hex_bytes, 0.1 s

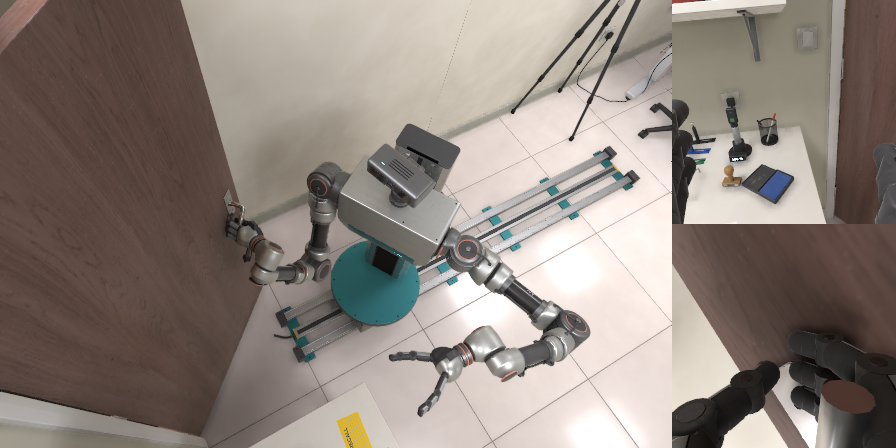R -299 1529 765, -61 37 70, -77 -49 -41, 6, tips 0 -12 145, 23 12 146, 0 11 146, -23 11 147. L 238 1289 187, -90 7 -43, -42 16 90, 126, tips 0 76 145, 23 -74 147, 0 -74 147, -23 -74 147. Base. Camera 2466, 3 89 45, 100 -4 0

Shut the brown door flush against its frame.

7FF85486B7DA8257F3F3C800800800800800800800800800800800800800800800800800800000800800800800800800800800800800800800800800800
